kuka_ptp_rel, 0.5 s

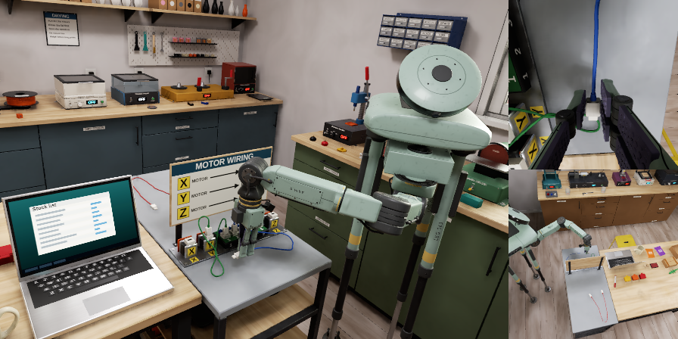R joints 9 108 87 82 74 94 127, 582 -456 68, 2 -2 -100, 63 78 -1, 17. Torso joints 619. Base. Camera 1479 -186 704, -89 -26 -38, -31 95 9

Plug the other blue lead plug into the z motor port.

PTP_REL {A1 4.00, A2 -0.48, A3 0.49, A4 -11.04, A5 -9.30, A6 8.43, A7 -10.98}
GRIP(0.2)
